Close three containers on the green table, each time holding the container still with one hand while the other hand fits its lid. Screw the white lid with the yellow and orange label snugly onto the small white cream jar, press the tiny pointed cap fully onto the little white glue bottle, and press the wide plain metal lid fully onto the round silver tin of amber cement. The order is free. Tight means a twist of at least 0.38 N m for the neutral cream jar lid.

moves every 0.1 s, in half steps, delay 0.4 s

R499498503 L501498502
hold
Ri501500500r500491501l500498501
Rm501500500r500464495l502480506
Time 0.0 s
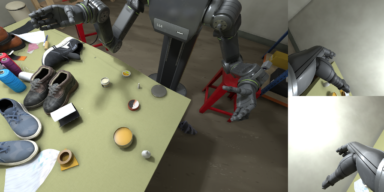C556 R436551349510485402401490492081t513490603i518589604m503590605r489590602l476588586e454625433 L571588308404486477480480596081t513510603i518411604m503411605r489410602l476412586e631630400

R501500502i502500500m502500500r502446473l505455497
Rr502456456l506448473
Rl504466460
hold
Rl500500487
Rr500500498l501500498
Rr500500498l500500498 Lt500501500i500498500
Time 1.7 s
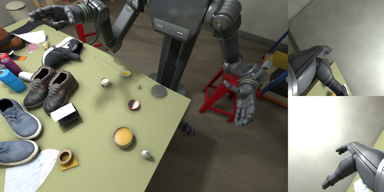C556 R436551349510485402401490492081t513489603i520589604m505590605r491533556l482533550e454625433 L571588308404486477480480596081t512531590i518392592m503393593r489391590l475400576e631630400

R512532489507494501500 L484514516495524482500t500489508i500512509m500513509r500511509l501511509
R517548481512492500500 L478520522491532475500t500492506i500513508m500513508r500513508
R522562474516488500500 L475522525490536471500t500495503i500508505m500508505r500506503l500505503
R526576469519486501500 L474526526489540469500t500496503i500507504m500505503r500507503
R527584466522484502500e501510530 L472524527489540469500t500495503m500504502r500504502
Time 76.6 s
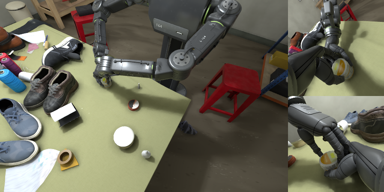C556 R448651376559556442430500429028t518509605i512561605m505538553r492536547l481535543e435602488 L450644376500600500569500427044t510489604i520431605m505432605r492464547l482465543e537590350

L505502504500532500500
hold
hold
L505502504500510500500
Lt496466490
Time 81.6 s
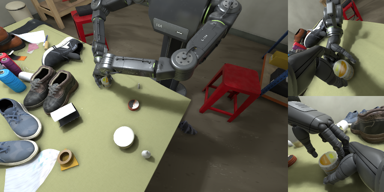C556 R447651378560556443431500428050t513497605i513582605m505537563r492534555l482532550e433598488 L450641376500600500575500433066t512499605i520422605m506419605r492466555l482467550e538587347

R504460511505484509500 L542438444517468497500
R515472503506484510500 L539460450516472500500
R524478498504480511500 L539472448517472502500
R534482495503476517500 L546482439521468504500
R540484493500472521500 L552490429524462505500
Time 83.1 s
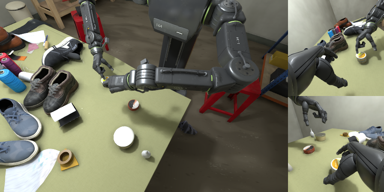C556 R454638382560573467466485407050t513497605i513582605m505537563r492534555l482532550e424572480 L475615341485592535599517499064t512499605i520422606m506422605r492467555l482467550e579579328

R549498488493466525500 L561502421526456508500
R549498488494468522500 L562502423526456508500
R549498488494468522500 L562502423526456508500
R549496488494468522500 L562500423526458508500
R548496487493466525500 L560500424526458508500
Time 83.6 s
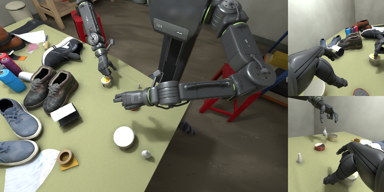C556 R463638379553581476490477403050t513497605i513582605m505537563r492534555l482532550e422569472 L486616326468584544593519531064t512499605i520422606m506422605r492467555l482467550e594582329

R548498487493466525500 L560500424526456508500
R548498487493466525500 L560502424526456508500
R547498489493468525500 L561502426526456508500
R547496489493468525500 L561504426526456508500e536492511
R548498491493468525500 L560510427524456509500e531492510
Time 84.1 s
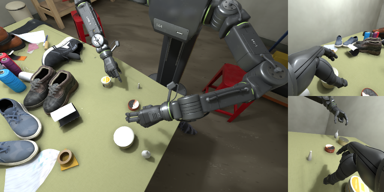C556 R472638377545588483515474405050t513497605i513582605m505537563r492534555l482532550e421565462 L497616310450574546579516559064t512499605i520422606m506422605r492467555l482467550e606583331

R549498488493466525500 L560522427524456509500
R549498488492466523500 L560540427520456511500
R549500488492466523500 L558566428520456514500
R548502491490468519500 L555590434515458514500
R547504489488468519500 L548606443511462515500
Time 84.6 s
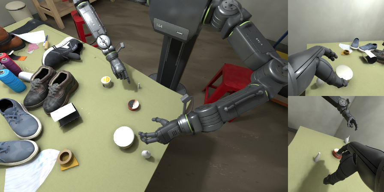C556 R480638374533594488540474412050t513497605i513582605m505537563r492534555l482532550e422559449 L508616295434563541557508582064t512499605i520422606m506422605r492467555l482467550e615582334

R542504492486470515500 L538606453507468512500
R535506494485474511500 L531590466503476510500
R526504497490480506500 L520566479502482508500
L513538490
hold
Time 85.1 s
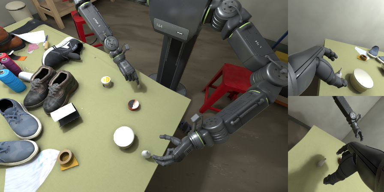C556 R489639372521597488562477425050t513497605i513582605m505537563r492534555l482532550e425555436 L518628281419552527532500595064t512499605i520422606m506422605r492467555l482467550e618589337

hold
hold
hold
hold
hold
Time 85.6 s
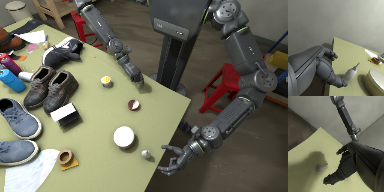C556 R494639371518597484572476435050t513497605i513582605m505537563r492534555l482532550e427556431 L522641276414547518521500598064t512499605i520422606m506422605r492467555l482467550e616600341

R499500503
R497500502 L498496504
hold
hold
hold
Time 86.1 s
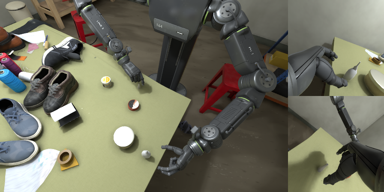C556 R494639371518597484572476435050t513497605i513582605m505537563r492534555l482532550e427556431 L522641276413547518520500598064t512499605i520422606m506422605r492467555l482467550e616600341

L499498503
hold
hold
R506506503507500508500t500505500i500493501 L486510508t500496500i500504500m500505500
R513512506514500517500t500510500i500488501 L471520514
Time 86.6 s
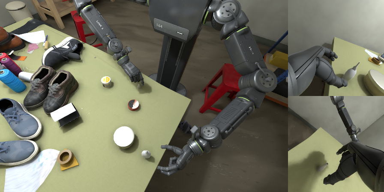C556 R494640371518597484572476435050t513497605i513582605m505537563r492534555l482532550e427556432 L521641276413547518520500598064t512499605i520422606m506422605r492467555l482467550e616600341

R520524507522500527500t500511500i500487500 L455532519t500496500i500504500m500505500
R520532507525500532500t500510500i500490500 L447536521499502498500t500499500i500499500m500501500
R516540507520502528500t500500499i500501500 L446532519t500494500i500502500m500503500r500500499l500500499
R509542504514502520500t500505500i500496500m500500498r500500499l500500499 L450524517t500499500m500501500r500499500l501500500
R505542504t500499500i500497500m500500499r500500501l500501500 L458516515t500498500i500501500m500502500
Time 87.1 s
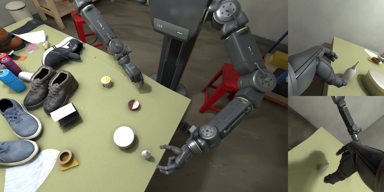C556 R494640371516598487573480435043t513502605i513576606m505537563r492534555l482532550e428554429 L520642277413547518520500598059t512497605i520425606m506425605r492467555l482467550e615601341

R502540503t500504500r500500501 L463510512t501494500i500504500m500504500r500500499l500500499
R499528503t500502500m500500501l500500501 L475506509t501500500i500501500m499500500r500500501l500501500
Rt500507499i500494499m500500499r500500499l500500499 Lt500501500m500499500l500501500
Rt500503500i500500499m500500501r500500499l500499500 Lr500500501l500500501
Rt500504500i500496500m501500500
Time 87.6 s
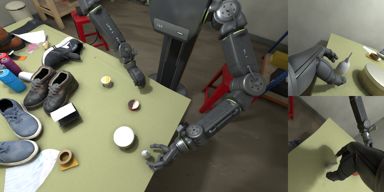C556 R497648372500600499574499433029t513510605i513566606m505537562r492534555l482533549e440546413 L510648280414547519521500598052t512493605i520428606m505428605r492466555l482467550e607604339

Rt500499500i500503500m500500501l500500501
Rt500499500
Rt500502500i500498500 Lt500498500i500502500m500503500
Rt500505500i500496500 Lt500496500i500504500m500505500
Li500504500m500505500
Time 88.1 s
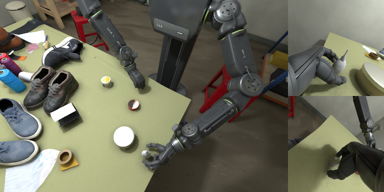C556 R497651372499600500574500433023t513515604i513563605m505537562r492534555l482532550e439550412 L507649281414547519521500598051t513493605i520429606m505429605r492466556l482467550e605604339

Rt500504500i500495500 Lt500496500i500505500m500505500
Rt500504500 Lt500496500i500505500m500505500
Ri500496500 Lt500496500i500505500m500505500
Rt500504500i500495500 Lt500496500i500505500m500505500
Rt500504500 Lt500496500i500506500m500505500
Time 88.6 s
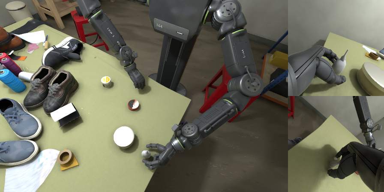C556 R497651372499600500574500433018t513518604i513561605m505537562r492534555l482533550e439550412 L507649281414547519521500598045t513490605i520432606m505433605r492466556l482467550e605604339

Rt500504500i500495500 Lt500495500i500506500m500505500
Rt500504500i500495500 Lt500495500i500506500m500505500
Rt499504500i500495500 Lt500495500i500506500m500505500
Rt500501500i500498500 Lt500495500i500506500m500505500
Rt500505499i501494498m500500499l500500499 Lt500495500i500506500m500505500
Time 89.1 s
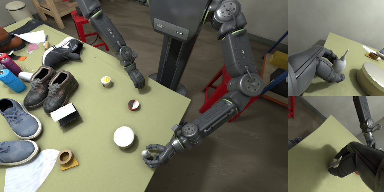C556 R497651372499600500574500433010t513523604i513554605m505537562r492534555l482533550e439550412 L507649281414547519521500598032t513484605i520439606m505440605r492466556l482467550e605604339

Rt501508497i502491496m500500497r500500497l501500498 Lt500497499i500502499m500501499
Lt500492498i499503498m500502498r500500499l500500499
Rt501510497i501491497m500500497l501500498 Lt501489497i499504498m500504498r500500497l501500498
Rm500500497r500500498l501500498
Rr500500498 Li499505499l501500498
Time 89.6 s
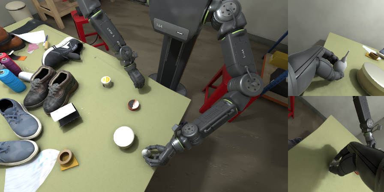C556 R497651372499600500574500433007t513525605i513551606m505537562r492534555l482533550e439550412 L507649281414547519521500598021t513480605i520447606m505446606r492466556l482467550e605604339

Rm500500497r500500498l500500498 Li499506499r500500498l501500498
Lr500500498
Rm500500498r500500498l500500498
Rm500500498r500500498 Lr500500498l500500498
hold
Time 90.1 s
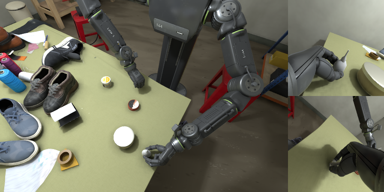C556 R497651372499600500574500433005t513526604i513550605m505537558r492534552l483533547e439550412 L507649281414547519521500598019t513478604i520447605m506446605r492466553l483467548e605604339

R501498502m500500498r500501498l500501498 L498496501
R500482500 L498486501r500500498l500500498
R502464495 L498472505
R506448469500506500500 L499460519498500501500
R511442439500514500500m500501499r499501500l500501500 L500454537
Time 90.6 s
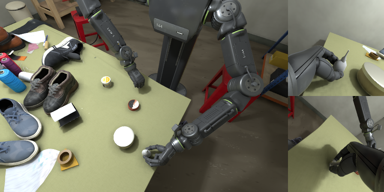C556 R497651372499600500574500433005t513526604i513550605m505537555r492533549l482533545e439550412 L507649281414547519521500598019t513478604i520447606m506446605r492466551l483467546e605604339

R514442411500520500500 L501462559r499499499l500499499e521414472
R516444394500524500500 L502474577
R517446389499526498500 L505488589
R518446386499526498500 L505498594502500499500
R520446385497526499500 L503506590r500499499l500499500
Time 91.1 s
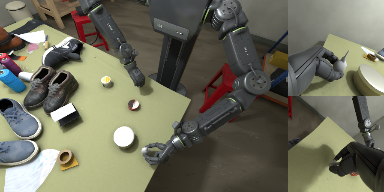C556 R497645368499600500572500431005t513526604i513550605m505537553r492535547l482534543e442543411 L507644283414547518521501598019t513478604i520447606m506446605r492466549l482467544e607597336

R517446389498526501500 L502512580
R517456408498522501500 L499514556
R512466431497516499500 L500514532
R508474449497512499500e539496484 L499512514
R505478460497510499500e525500488 L499510507
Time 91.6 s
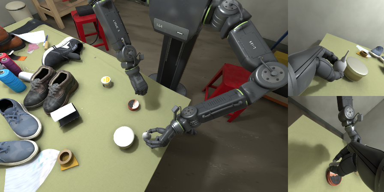C556 R500635347500600501560501420005t513526604i513550605m505538553r491535548l482535543e457534403 L507642298414547518521501598019t513478604i520447606m506446605r491465548l482466543e611585333

R504480463498510501500e524502489 L498508504
R506478458498512501500e527502487 L499508503
R511470434500516500500e539508480
R513458410500522500500e551514473
R518450393500524500500e556524468
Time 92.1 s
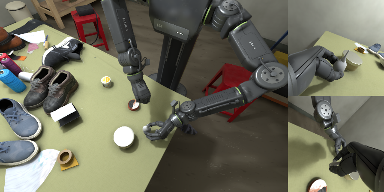C556 R503628332500600500551500414005t513526604i513550605m505538553r491535548l482535543e470530398 L508645305414547518521500598019t513478604i520447606m506446605r491465547l482465543e611586333

R518450393498526501500r500501499l500500499e551532469
R514456411497522499500t499496502i499505502m500499510r500499508l500498507e539536471
R509468435497516499500t499498502i499502502e529532479
R506478462497510499500t499499502e517522486
Rt500503501i500498501m500500503
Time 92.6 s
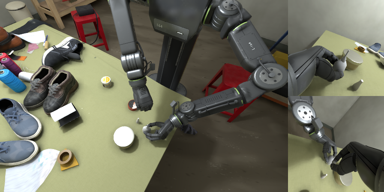C556 R505622319500600501541501409000t514533602i514543603m505538552r491535548l482535543e477531394 L508646305414547519521500598019t513478604i520447606m506446605r491465547l482465543e611587333

Rt500504500i501496500
Rt500505500l501500500
Rt500505498i501495498m500500499l501500499
Rt501510497i501491497m500500497r500500498l501500498
R494498510t501507497i501493497m500500498 L502498495t501486496i499508497m499507497r500499500
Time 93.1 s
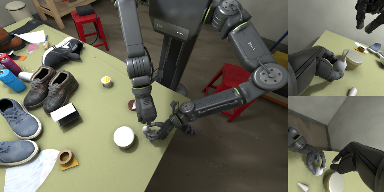C556 R507617306500600500531500405000t513532605i514546605m505537562r491534555l482533550e483536391 L507646305414547519521500598019t513478604i520447606m506446605r491465547l482465543e611587333

R484500525500498500500t500497500i499503500r500500499l500500499 L503498480t501484496i499509497m499508497
R470500545500496500500t500486500i499513500m500500502r500500501l500500501 L505498465t501483496i499510497m499509497
R457502566500494500500t500483500i499517500 L507496452t501483495
R448502578500492500500t500486500i499514500e432468539 L508498445i499509497
R442502588500492500500 L510498441
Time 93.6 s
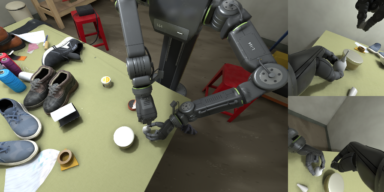C556 R507616305500600500531500405000t513535604i514543605m505537560r491534554l482533549e483536391 L508646305414547519521500598019t513478604i520447606m506446605r491465547l482465543e611587333

R441502591502492499500 L508500445
R443502590502492499500 L508508457
R449502580502492499500 L507514471
R457502566 L504518482
R470502545 L502516492
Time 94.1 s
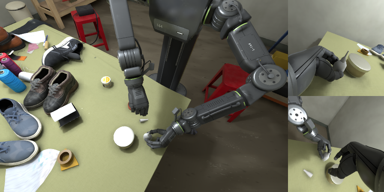C556 R500617315500600499534499406016t513519604i513559605m505537562r491534555l482533550e474529397 L509646297414547519521500598018t512478605i520448606m505447605r492464547l482465543e611589334

R483500526 L501512497
hold
hold
L501500502
hold
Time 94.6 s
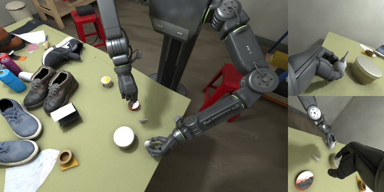C556 R490617331500600499538499408019t513518604i513561605m505537562r491534555l482533550e463524405 L510648289414547519521500598018t512478605i520448605m505447605r492464547l482465543e610595336

hold
hold
R504500502499498498500
R517502497495494496500
R540504486488488491500
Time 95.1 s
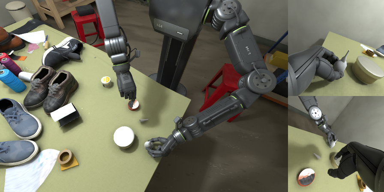C556 R489617332500600500539500408019t513518604i513561605m505537562r491534555l482533550e462524406 L510649289414547519521500598018t513478605i520448605m505447605r492464547l482465543e610597337

R572506473475480484500
R601504459463476480500
R620498448449478476500e476582465
R624490439441486476500e472602463
R608484432435500482500e467620466
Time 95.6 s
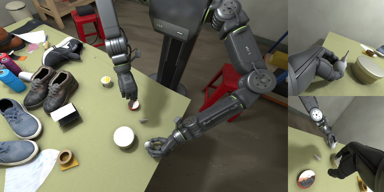C556 R491618331502600498541497409019t513518604i513561605m505537562r491534555l482533550e461526406 L510649289414547518521500598018t513478605i520448605m505447605r492464547l482465543e610597337

R580486429437516490500e467636470
R542494437446534503500e472652475
R504512450464548514500e475660484
R469536469487556526500e481658495
R446562494513554534500e487652505
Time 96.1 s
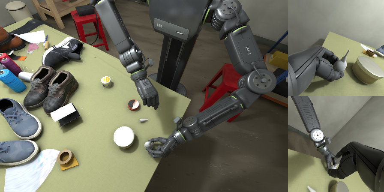C556 R513617320517593469549464421019t513518604i513561605m505537562r491534555l482533550e458540399 L510649289414547518521500598018t513478605i520448605m505447605r492464547l482465543e610597337

R436582520533546539500e494642513
R437592543547536538500e500624516
R446590558554524534500e502606520
R458578560550512527500e504584519
R471560554543506519500e504564516
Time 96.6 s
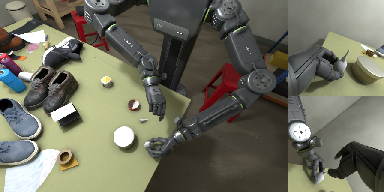C556 R515619309497585447532450419019t513518604i513561605m505537562r491534555l482533550e453567396 L510649288414547518521500598018t513478605i520448605m505447605r492464547l482465543e610597337

R482538538530502513500e504542511
R491520521
hold
hold
R499500503
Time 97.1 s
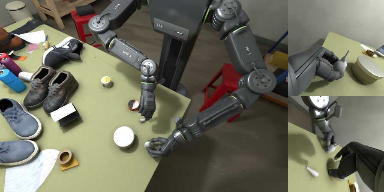C556 R504636319472593477524484404019t513518604i513561605m505537562r491534555l482533550e453587400 L510649289414547518521500598018t513478605i520448605m505447605r492464547l482465543e610597337

hold
hold
R500514500502500503500
R501530497505500509500
R501550493508500514500
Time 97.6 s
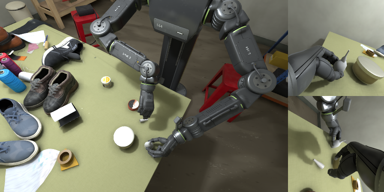C556 R503638322469594484524492403019t513518604i513561605m505537562r491534555l482533550e454590401 L510649288414547518521500598018t513478605i520448605m505447605r492464547l482465543e610597337

R502560492509500516500
R502560495508500514500
R502550496
R500540500501500506500
R500532500
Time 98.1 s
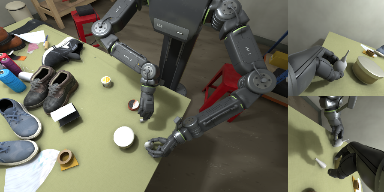C556 R503642321466593486525495403019t513518604i513561605m505537562r491534555l482533550e456591400 L510649289414547518521500598018t513478605i520448605m505447605r492464547l482465543e610597337

hold
hold
hold
hold
Rt500503500i500498500
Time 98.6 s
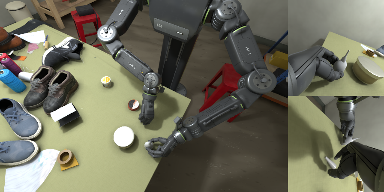C556 R503652320459591489525500403019t513518604i513561605m505537562r491534555l482533550e461595398 L510649288414547518521500598018t513478605i520448605m505447605r492464547l482465543e610597337

Rt500505500i500496500
Ri500496500
Rt501505500i500495500
Rt501504500i500495500
Rt500504500i500495500
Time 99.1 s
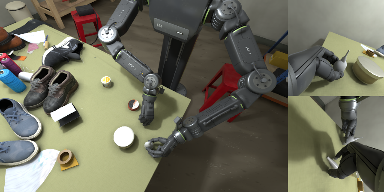C556 R503653320459591489525500403018t512518604i513560605m505537562r491534555l482533550e461596398 L510649289414547518521500598018t513478605i520448605m505447605r492464547l482465543e610597337

Rt500504500i500495500
Rt501504500i501494500
Rt501504500i501494500
R499502503t500504500i501493500
Rt500504500i501492499
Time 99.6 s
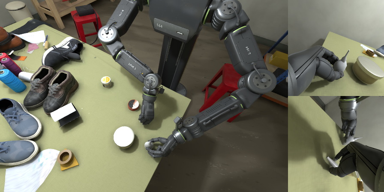C556 R503653320459591489525499403010t512524604i513555605m505537562r491534555l482533550e461596398 L510649289414547518521500598018t513478605i520448605m505447605r492464547l482465543e610597337

Rt500503500i501493499
Rt500504498i501492497
Rt501509497i502488496m500500497r500500498l500500498
Rl501500498
Rt501510497i502488496r500500498
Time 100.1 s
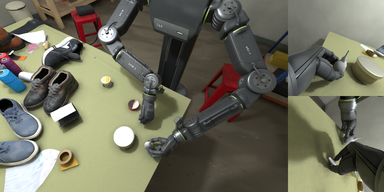C556 R503653320459591489525499403003t513528605i513551607m505537562r491534555l482533550e461596398 L510649289414547518521500598018t513478605i520448605m505447605r492464547l482465543e610597337

Rm500500497r500500498l501500498
Rr500500498
Rm500500497r500500498l500500498
hold
Rm500500497r500500498l500500498
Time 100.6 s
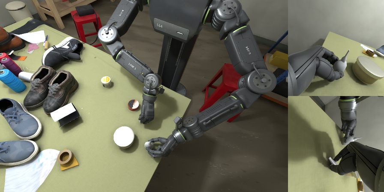C556 R503653320459591489525499403001t513529604i513549606m505537560r491534553l483533548e461596398 L510649289414547518521500598018t513478605i520448605m505447605r492464547l482465543e610597337

R499500503 Lt499483495i498510497m500508496
R499488503
R500476500m500501498r500501498l500501499e496480493
R499464498t501507498i501490497
R501460497t501504499i501493498m500501500
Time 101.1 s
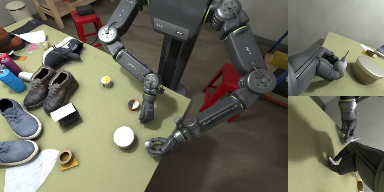C556 R503653320459591489525499403001t513530604i513549606m505537556r492534551l482533546e461596398 L510649289414547518521500598018t513478605i520448605m505447605r492464547l482465543e610597337

R502470499i501494498m500499502r500501501l500501501
Rt501505499l500500501
Rm500499502r500500502
hold
hold
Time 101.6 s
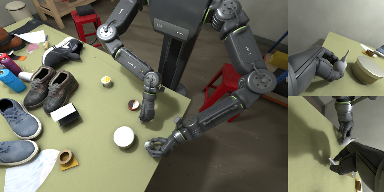C556 R503649320459591489525499403002t513529604i513548606m505538553r492535548l482534544e460593397 L510649289414547518521500598018t513478605i520448606m505447605r492464547l482465543e610597337

R498492497500506491500
R498484492499512482500
R499476487498520471500
R499472482496526465500
R498468480494528462500
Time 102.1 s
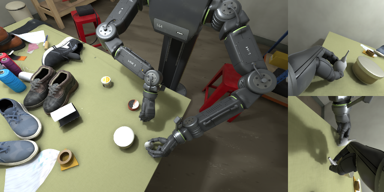C556 R503647319459591489525499403002t513528605i513548606m506537556r492535550l482534545e460592397 L510649289414547518521500598018t513478605i520448606m505447605r492464547l482465543e610597337

R498468480494530462500
R498468480494530462500
R500468479495530459500
R500468479495530459500
R500468479495530459500
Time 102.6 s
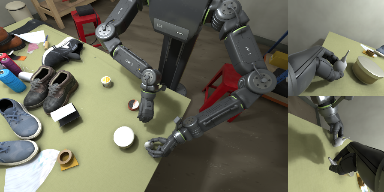C556 R503644317472596492514496401002t513528605i513548606m506537556r492535550l482534545e459593398 L510649289414547518521500598018t513478605i520448606m505447605r492464547l482465543e610597337

R499470482493530460500
R499470482493530460500
R498470480492530461500e500508504
R498472480492530461500
R500476479490530462500
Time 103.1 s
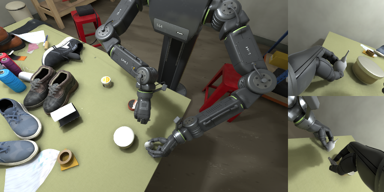C556 R504637312499600492490492401002t513528605i513548606m506537556r492535550l482534545e459595399 L510649289414547518521500598018t513478605i520448606m505447605r492464547l482465543e610597337

R501478481487530461500t501507498i501495499m500500501l501500501
R501480481485528462500
R501482481484530463500
R501484481482530464500
R503486480480530465500
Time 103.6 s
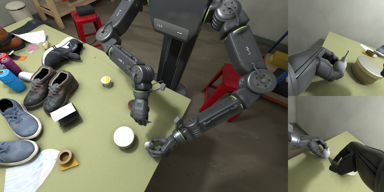C556 R505632308523596485468493406002t513528605i513548606m506537556r492535550l482534545e459597400 L510649288414547518521500598018t513478605i520448606m505447605r492464547l482465543e610597337

R503488480478530464500
R503490480476530465500
R504496482475530468500e523538512
R505496481473530469500
R504498479473530469500t501508498i501492498
